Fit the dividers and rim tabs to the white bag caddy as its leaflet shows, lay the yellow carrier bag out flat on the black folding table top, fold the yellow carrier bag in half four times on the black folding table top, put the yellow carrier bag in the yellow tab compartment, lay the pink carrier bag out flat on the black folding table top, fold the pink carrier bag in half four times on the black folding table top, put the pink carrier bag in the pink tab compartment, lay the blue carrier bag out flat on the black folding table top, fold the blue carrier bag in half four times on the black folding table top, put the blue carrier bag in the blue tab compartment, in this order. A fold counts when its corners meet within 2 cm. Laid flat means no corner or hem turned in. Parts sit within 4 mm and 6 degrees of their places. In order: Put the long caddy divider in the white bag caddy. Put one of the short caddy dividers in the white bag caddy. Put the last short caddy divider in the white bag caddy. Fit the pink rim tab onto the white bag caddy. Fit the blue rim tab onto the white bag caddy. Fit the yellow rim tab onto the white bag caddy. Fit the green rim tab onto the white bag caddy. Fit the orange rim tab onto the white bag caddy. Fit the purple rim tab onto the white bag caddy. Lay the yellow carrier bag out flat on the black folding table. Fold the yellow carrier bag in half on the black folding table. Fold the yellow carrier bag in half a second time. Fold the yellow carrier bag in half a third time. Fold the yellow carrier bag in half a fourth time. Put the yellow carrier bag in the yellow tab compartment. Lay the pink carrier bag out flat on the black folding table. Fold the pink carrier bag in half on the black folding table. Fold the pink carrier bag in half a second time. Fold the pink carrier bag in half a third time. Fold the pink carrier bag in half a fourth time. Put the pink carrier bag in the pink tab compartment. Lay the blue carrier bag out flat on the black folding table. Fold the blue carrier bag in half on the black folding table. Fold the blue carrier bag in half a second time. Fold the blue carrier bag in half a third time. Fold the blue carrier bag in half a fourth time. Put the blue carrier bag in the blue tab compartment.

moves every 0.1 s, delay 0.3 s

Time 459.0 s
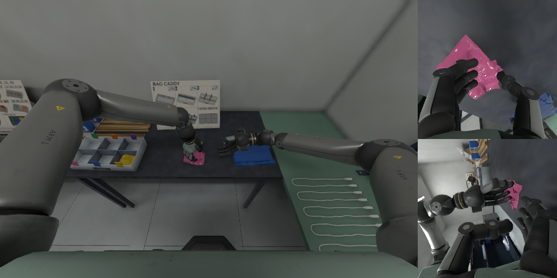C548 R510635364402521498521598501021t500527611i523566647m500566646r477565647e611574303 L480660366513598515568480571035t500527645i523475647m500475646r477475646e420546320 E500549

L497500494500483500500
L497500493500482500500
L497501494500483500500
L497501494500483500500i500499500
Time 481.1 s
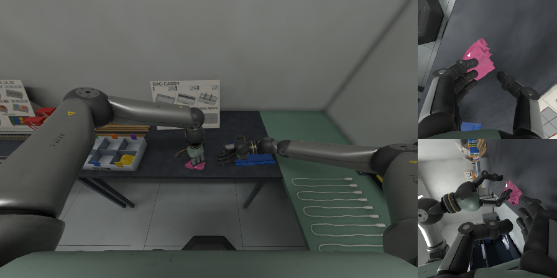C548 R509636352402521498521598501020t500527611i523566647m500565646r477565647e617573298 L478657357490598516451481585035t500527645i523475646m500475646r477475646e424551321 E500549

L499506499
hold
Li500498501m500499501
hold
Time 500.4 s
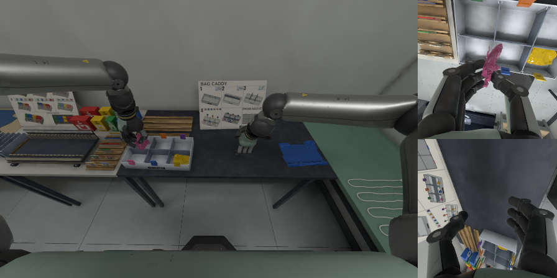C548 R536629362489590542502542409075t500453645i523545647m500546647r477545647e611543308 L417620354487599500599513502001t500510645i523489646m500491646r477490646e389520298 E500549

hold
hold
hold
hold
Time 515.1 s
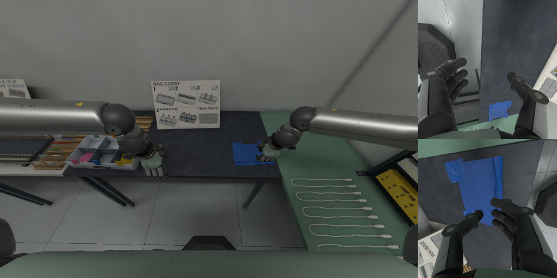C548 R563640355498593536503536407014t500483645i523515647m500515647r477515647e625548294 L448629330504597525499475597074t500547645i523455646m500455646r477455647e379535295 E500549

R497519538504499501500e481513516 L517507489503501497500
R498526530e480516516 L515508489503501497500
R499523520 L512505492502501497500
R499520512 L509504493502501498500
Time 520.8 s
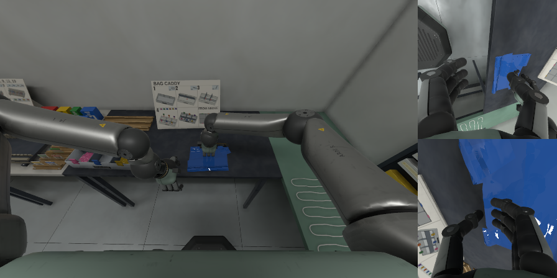C548 R497660375497591542501542409014t500483645i523515646m500515647r477515646e564567323 L464636321514593534499466594074t500547645i523455646m500455646r477455647e387541303 E500549

R501500473500499501500
R501500470
R502500471
R502501471m500499500
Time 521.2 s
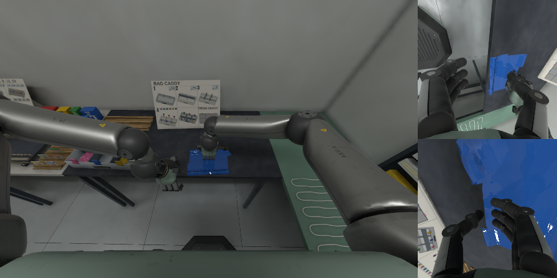C548 R497660368497591542501542409014t500483645i523515646m500515647r477515646e566567323 L464636321514593534499466594074t500547645i523455646m500455646r477455647e387541303 E500549

R501501471m500499500
R500501470m500501500
R501500470i500505502m500501500
R501500473
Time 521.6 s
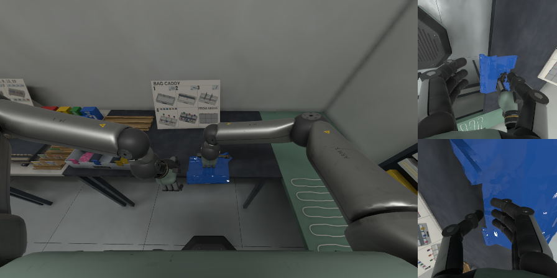C548 R497660358496590542501543410014t500483645i523515646m500515647r477515646e569569323 L464636321514593534499466594074t500547645i523455646m500455646r477455647e387541303 E500549

R500501478
R500501485i500505502
Ri500506502
hold
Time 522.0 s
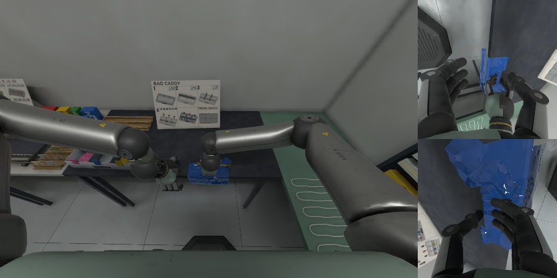C548 R498660345496590542501542409014t500483645i523514646m500515646r477515646e569571322 L464636321514593534499466594074t500547645i523455646m500455646r477455647e387541303 E500549

hold
Ri500507502
hold
hold
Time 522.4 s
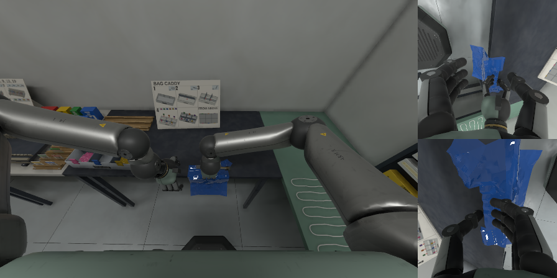C548 R497660342496591542502542409014t500483645i523514646m500515646r477515646e568571322 L464636321514593534499466594074t500547645i523455646m500455646r477455647e387541303 E500549

Rm500501501
Ri500508503
hold
hold
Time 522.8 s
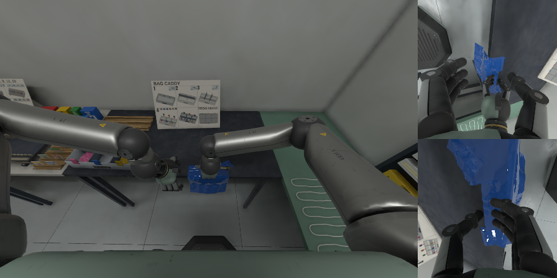C548 R497660342497591542502542409014t500483645i523514646m500515646r477515646e568571322 L464636321514593534499466594074t500547645i523455646m500455646r477455647e387541303 E500549

R501501502
R501500508i500508502
R501501512
R501501513
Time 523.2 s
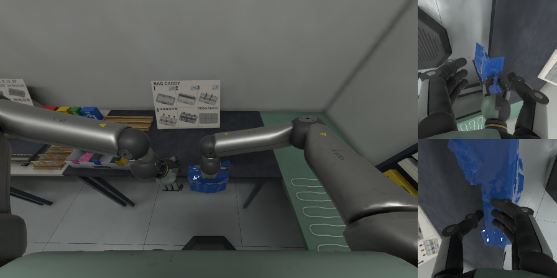C548 R497660342497591542502542409014t500483645i523514647m500515647r477515646e568571322 L464636321514593534499466594074t500547645i523455646m500455646r477455647e387541303 E500549

R502500513
R502501513
R501501513m500500499
R501500513
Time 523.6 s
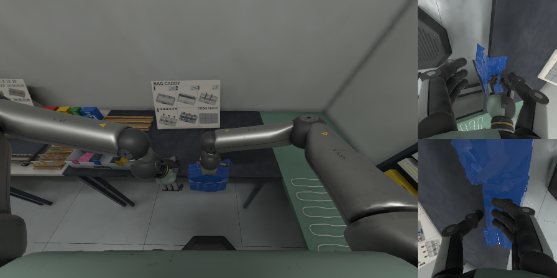C548 R497660347497591542502542409014t500483645i523516647m500515647r477515646e569570322 L464636321514593534499466594074t500547645i523455646m500455646r477455647e387541303 E500549

R501500513i500505502
R501500514
R502500513i500504502
R502500513
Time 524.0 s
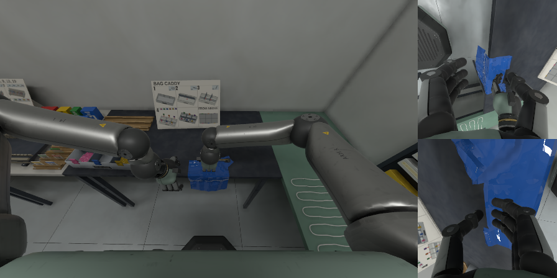C548 R497660352497591542502542409014t500483645i523517647m500515646r477515646e569570323 L464636321514593534499466594074t500547645i523455646m500455646r477455647e387541303 E500549

R501500513i500503502
R501500513
R501500513
R501500513i500503501
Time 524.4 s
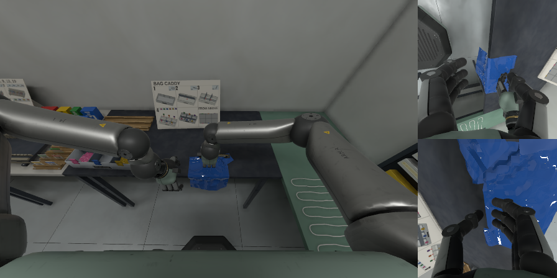C548 R497660359497591542501542409014t500483645i523517647m500515646r477515646e569569323 L464636321514593534499466594074t500547645i523455646m500455646r477455647e387541303 E500549

R501500513
R501500513i500502501
R501500513
R501500513500501501500
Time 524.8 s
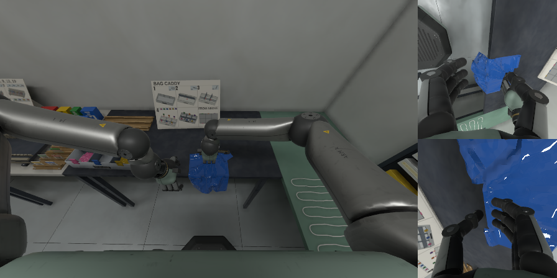C548 R497660364497591542502542409014t500483645i523516647m500515646r477515646e568569323 L464636321514593534499466594074t500547645i523455646m500455646r477455647e387541303 E500549

R501500513i500502501
R501500513
R501500513
R501500513
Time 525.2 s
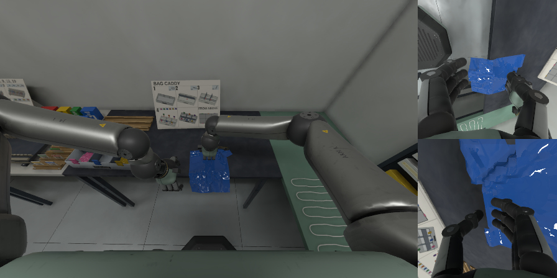C548 R497660370497591542501542409014t500483645i523515647m500515646r477515646e567568323 L464636321514593534499466594074t500547645i523455646m500455646r477455647e387541303 E500549

R501500512
R501500513
R501500513
R501500513
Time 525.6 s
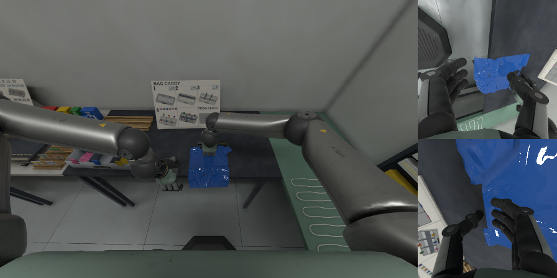C548 R497660376497591542500542409014t500483645i523515647m500515646r477515646e566568323 L464636321514593534499466594074t500547645i523455646m500455646r477455647e387541303 E500549

R501500512i500503500
R501500511
R501500508
hold
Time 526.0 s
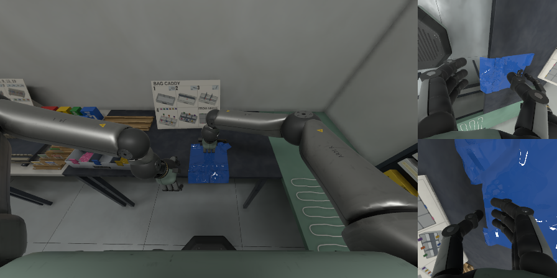C548 R497660381497591542500542409014t500483645i523515647m500515646r477515646e564568323 L464636321514593534499466594074t500547645i523455646m500455646r477455647e387541303 E500549

Ri500502501
hold
hold
R501490499t500498499i500504501m500502500r500502500 L504503499502500500500
R502480497t500494499i500509501m500506500r500505500 L507508499504500500500
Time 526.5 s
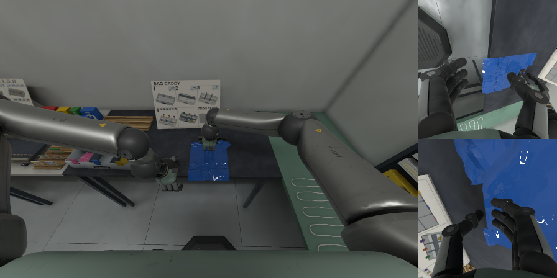C548 R497660384496591542501542409014t500483645i523516646m500515646r477515646e562568323 L464636321514593534499466594074t500547645i523455646m500455646r477455647e387541303 E500549

R505476489501499501500t500491500i500509500m500509500r500509500 L509512499505500500500
R509479476502499502500t500489500i500509499m500511500r500511500 L511516499507500500500
R514487464504499503500t500488500i500509499m500512500r500512500 L514519499509500500500
R517496456505498503500t500487500i500510500m500512500r500512500 L516522500510499500500
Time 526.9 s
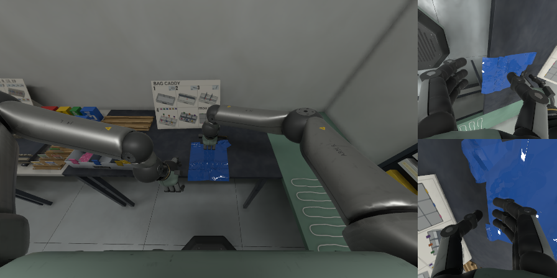C548 R497656384496591542500542409017t500482645i523519647m500517646r477517646e564566323 L466638321514592537499463593074t500547645i523455646m500455646r477455647e389543305 E500549

R518501452504498503500t500487500i500512500m500512500r500512500 L517524500511500500500
R518501453504498503500t500487500i500512500m500512500r500512500 L517525500511500500500
R517501452504498503500t500487500i500512500m500512500r500512500e530503489 L513524501511500500500e527528509
R517501452504498503500i500509500r500509500 L509522502511500500500e520523505
